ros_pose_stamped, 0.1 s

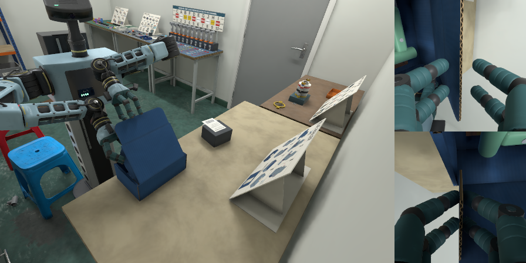R 513 -105 944, 83 -1 -56, 4 100 4, 0, tips 19 -6 130, 19 7 130, -19 6 131, -19 -7 130. L 469 -18 1065, 85 0 -53, 53 0 85, 26, tips 19 21 131, 19 -21 131, -19 -22 131, -19 21 131. Base. Camera 1042 -346 1460, -52 63 -58, 74 67 7
right_pose: {position: {x: 0.5132, y: -0.1045, z: 0.9440}, orientation: {x: 0.029, y: 0.882, z: 0.008, w: 0.470}}
right_gripper: {position: 0.0000}
right_thumb: {thumb_x: 0.0187, thumb_y: -0.0060, thumb_z: 0.1303}
right_index: {index_x: 0.0186, index_y: 0.0075, index_z: 0.1298}
right_middle: {middle_x: -0.0186, middle_y: 0.0064, middle_z: 0.1307}
right_ring: {ring_x: -0.0186, ring_y: -0.0073, ring_z: 0.1299}
left_pose: {position: {x: 0.4693, y: -0.0185, z: 1.0650}, orientation: {x: 0.618, y: 0.620, z: 0.343, w: 0.341}}
left_gripper: {position: 0.0258}
left_thumb: {thumb_x: 0.0185, thumb_y: 0.0213, thumb_z: 0.1311}
left_index: {index_x: 0.0186, index_y: -0.0207, index_z: 0.1306}
left_middle: {middle_x: -0.0186, middle_y: -0.0216, middle_z: 0.1313}
left_ring: {ring_x: -0.0186, ring_y: 0.0211, ring_z: 0.1307}
base: {forward: 0.0000, left: 0.0000, turn_left: 0.000}

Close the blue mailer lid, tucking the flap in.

right_pose: {position: {x: 0.5145, y: -0.1051, z: 0.9426}, orientation: {x: 0.029, y: 0.883, z: 0.007, w: 0.469}}
right_thumb: {thumb_x: 0.0186, thumb_y: 0.0054, thumb_z: 0.1252}
right_index: {index_x: 0.0186, index_y: -0.0076, index_z: 0.1219}
right_middle: {middle_x: -0.0186, middle_y: -0.0113, middle_z: 0.1218}
right_ring: {ring_x: -0.0186, ring_y: 0.0059, ring_z: 0.1236}
left_pose: {position: {x: 0.4799, y: -0.0181, z: 1.0523}, orientation: {x: 0.619, y: 0.618, z: 0.342, w: 0.343}}
left_thumb: {thumb_x: 0.0185, thumb_y: 0.0212, thumb_z: 0.1312}
left_index: {index_x: 0.0186, index_y: -0.0214, index_z: 0.1304}
left_middle: {middle_x: -0.0186, middle_y: -0.0218, middle_z: 0.1308}
left_ring: {ring_x: -0.0186, ring_y: 0.0219, ring_z: 0.1305}
base: {forward: 0.0002, left: -0.0001, turn_left: 0.000}
